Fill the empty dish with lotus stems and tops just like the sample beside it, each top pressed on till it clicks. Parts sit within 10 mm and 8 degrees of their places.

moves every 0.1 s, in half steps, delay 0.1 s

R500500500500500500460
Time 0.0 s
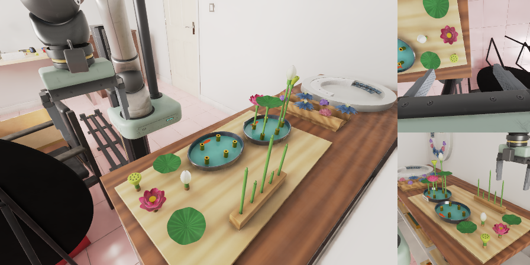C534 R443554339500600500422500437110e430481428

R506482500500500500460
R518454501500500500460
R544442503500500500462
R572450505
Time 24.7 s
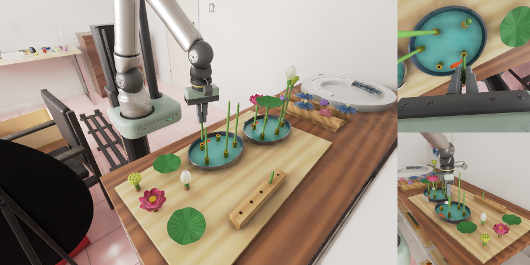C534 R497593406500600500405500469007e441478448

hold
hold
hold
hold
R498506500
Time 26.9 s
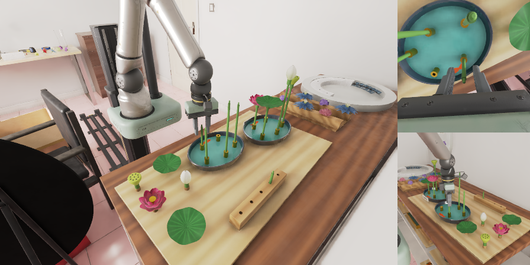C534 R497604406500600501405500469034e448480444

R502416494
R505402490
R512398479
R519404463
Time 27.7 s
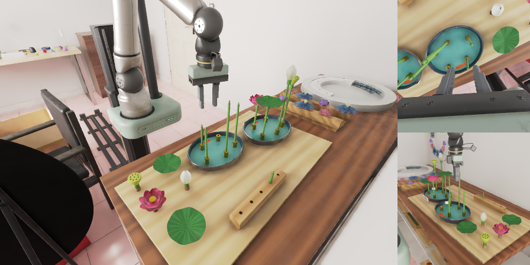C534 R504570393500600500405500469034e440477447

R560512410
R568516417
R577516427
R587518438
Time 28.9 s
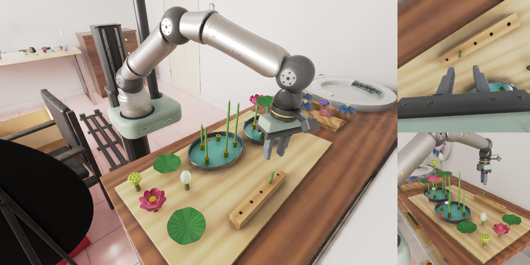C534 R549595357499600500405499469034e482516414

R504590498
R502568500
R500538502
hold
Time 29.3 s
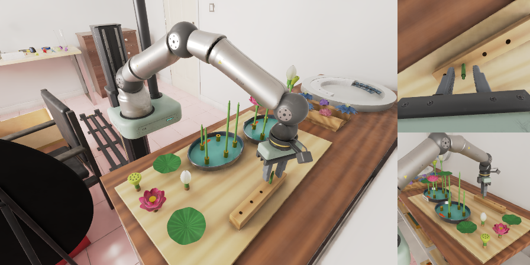C534 R550615356500600500405500469034e486525411

R500500500
hold
R500500500500500500466
hold
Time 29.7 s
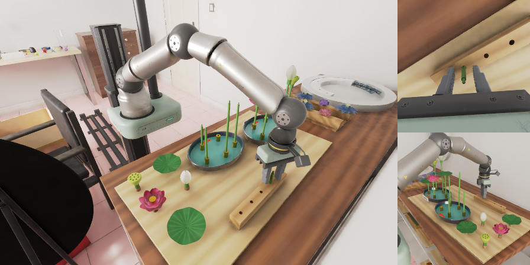C534 R550616356500600500405500469034e486525411

hold
hold
R500494500
R500470500
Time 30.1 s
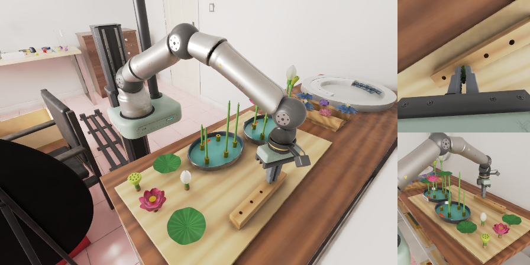C534 R550616356500600500405500469007e486525411

R500440500
R498414502
R496402504
R495398510
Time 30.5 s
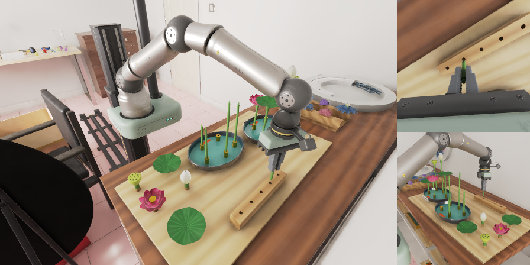C534 R550601357500600500405500469007e484520413

R491398519
R484402529
R479408539
R472418550
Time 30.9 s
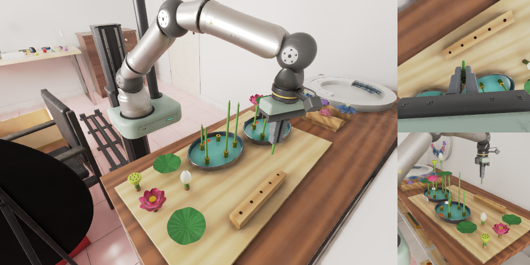C534 R547579361500600500405500469007e479510418

R468426562
R461440573
R456456581
R454470587
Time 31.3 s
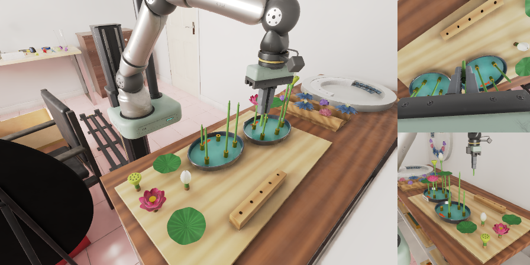C534 R539564376500600500405500469007e469496429

R452482589
R452494591
R452506589
R454522587
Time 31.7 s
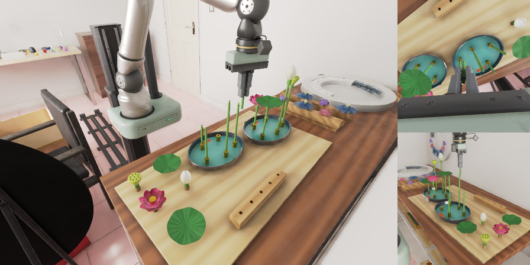C534 R527562398500600500405500469007e452482444

R456538583
R461556573
R466570562
R475584548
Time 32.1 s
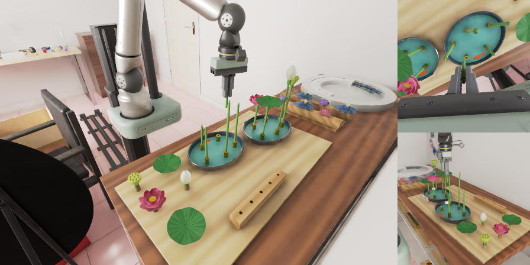C534 R518574414500600500405500469007e444478451

R481592537
R486598525
R491598515
R497584510
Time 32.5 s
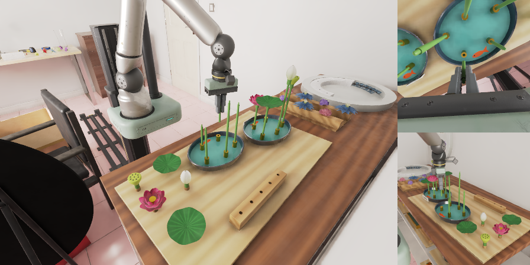C534 R515595420500600500405500469007e450480449

R500564504e537516493
R500534500
R498512500
hold
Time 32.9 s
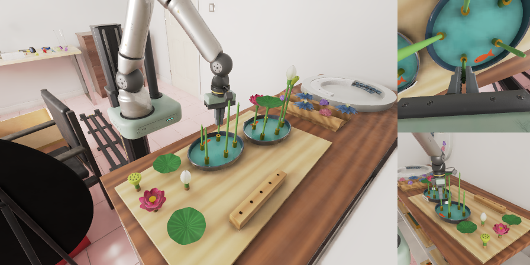C534 R514604420500600500405500469007e455482448

hold
R502506500
R502512500
R500518500
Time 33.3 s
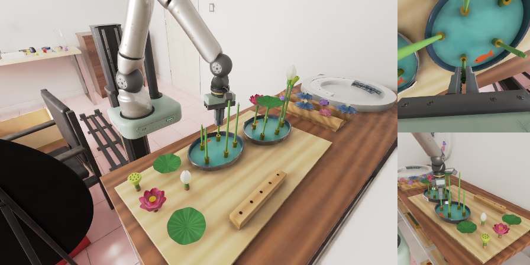C534 R514605420500600500405500469007e456483448

R500522500
R500526500
R500528500
R500524500
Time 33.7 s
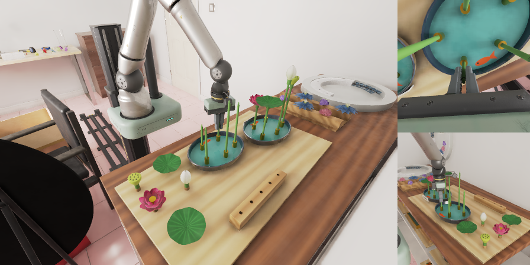C534 R514610420500600500405500469007e459484447

R500518500
R500510500
hold
hold
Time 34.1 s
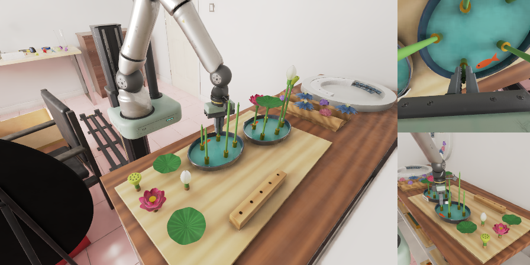C534 R515613420500600500405500469007e461486446

R500500500500500498540
R500500500500500500540
R500500500500500500540
R500500500500500500540
R498500500500500500540
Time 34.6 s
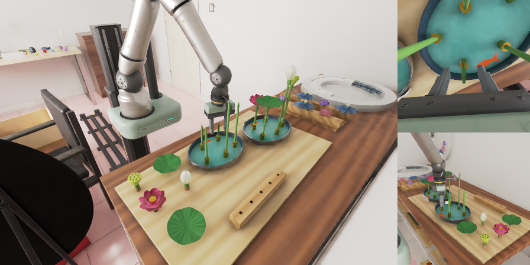C534 R515613420500600500405500469051e461486446

R500500500500500500530
hold
hold
R500496500
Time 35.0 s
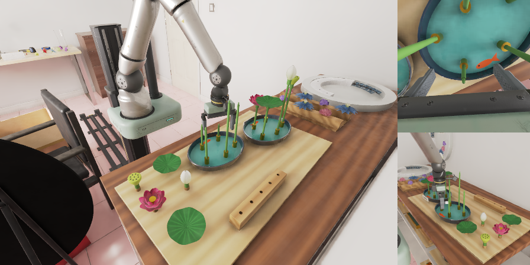C534 R514613420500600500405500469110e461486446

R500472500
R498444500
R494420498
R487408489
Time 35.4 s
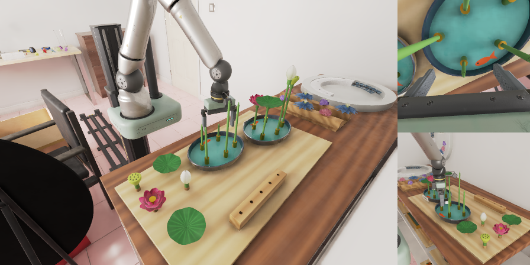C534 R514607420500600500405500469110e457483447

R466418472
R443440454
R428470441
R422494436
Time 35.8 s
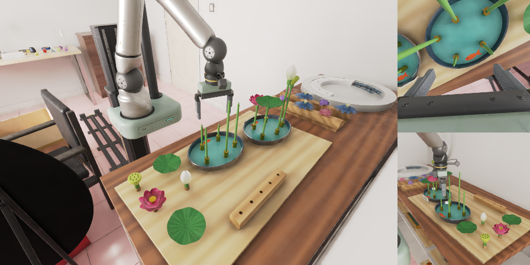C534 R507590414501600500405501469110e443478451

R420508434
R418514434
R418518434
R420522434
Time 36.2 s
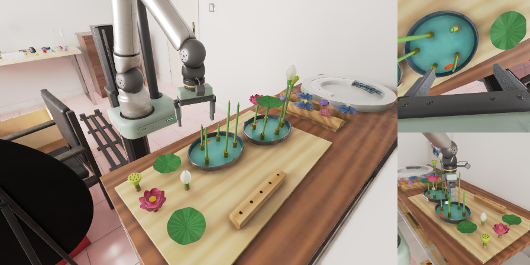C534 R488591398501600500405501469110e436477448

R422530436
R426542441
R437560449
R453574461
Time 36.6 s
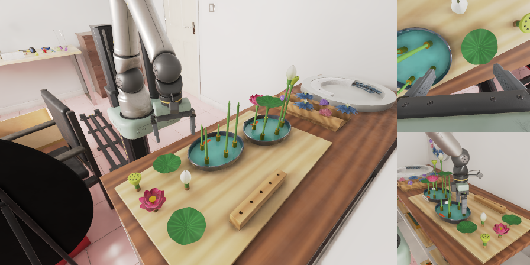C534 R473597386501600501405501469110e437478443

R472576476
R487566491
R496538498
R500512500
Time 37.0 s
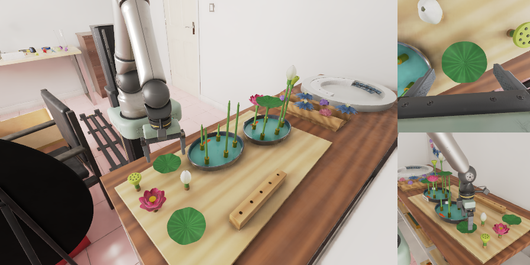C534 R466613380500600501405500469110e444483431

R500500500
hold
R500502500
R500518500
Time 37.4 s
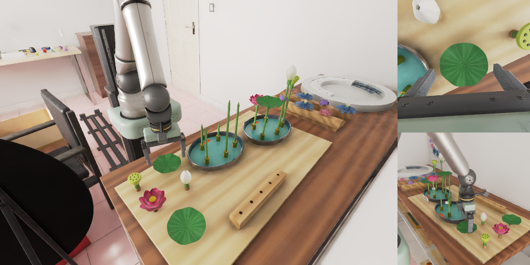C534 R466614380500600500405500469110e445483430

R500534500
R500538500
R500532500
R500518500
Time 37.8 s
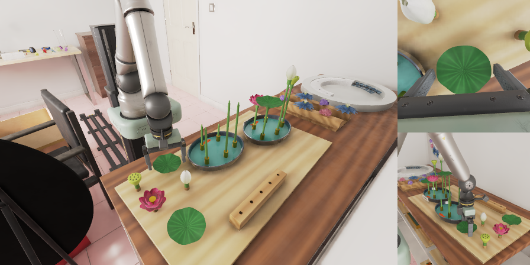C534 R466622380500600500405500469110e448487425

R500506500
hold
hold
R500500500500500500479
hold
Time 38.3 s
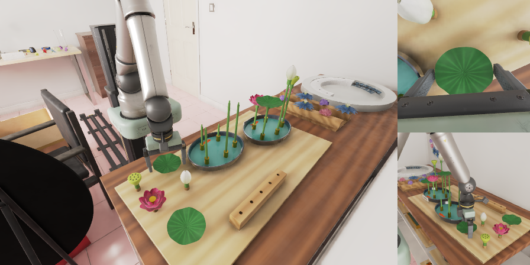C534 R466623380500600500405500469110e448487424

hold
hold
hold
hold
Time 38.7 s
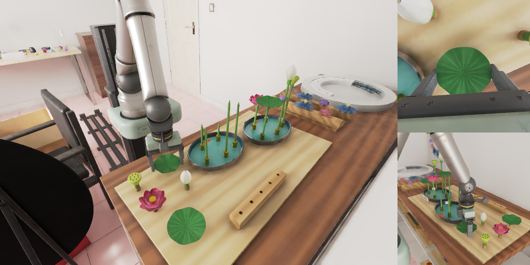C534 R466623380500600500405500469092e448487424

hold
hold
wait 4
R500476500
R504448502
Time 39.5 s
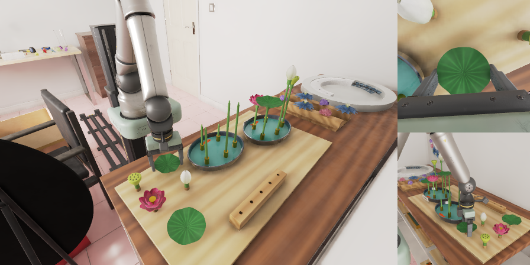C534 R466623380500600500405500469089e448487424

R511424511
R523412522
R538414535
R553424546
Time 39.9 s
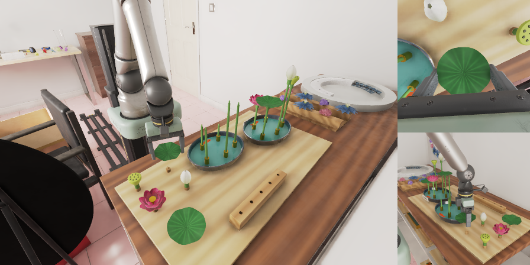C534 R468607382500600500405500469089e442481436

R564438555
R570448561
R572456563
R574460563
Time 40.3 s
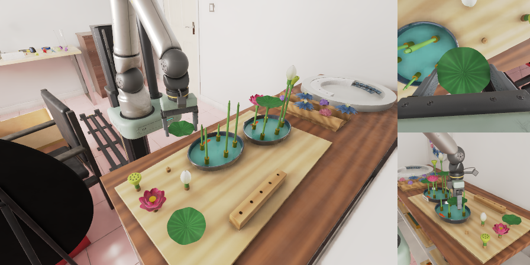C534 R481593394500600500405500469089e436477447

R576472565
R572488563
R553518548
R530542526
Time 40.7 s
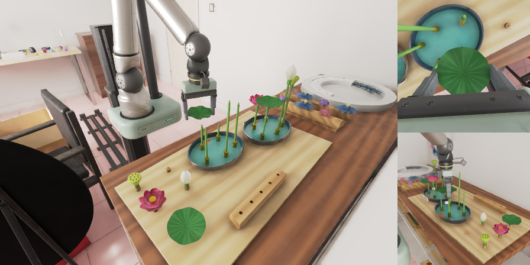C534 R497587409500600500405500469089e437476452

R513534511
hold
R498502500
hold
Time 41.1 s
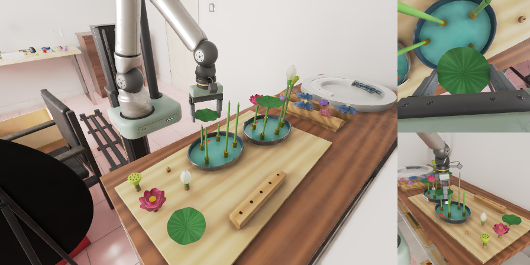C534 R501593412500600500405500469089e442478450

R504500502
R521500514
R542504525
R558508534
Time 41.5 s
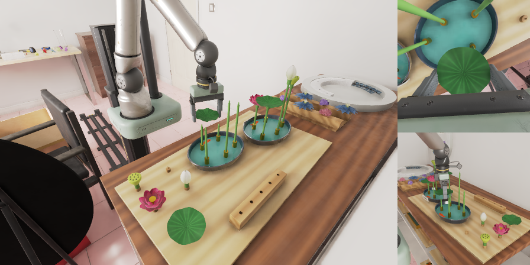C534 R503593413500600500405500469089e443478450

R560514534
R540526523
R515534509
R502526502
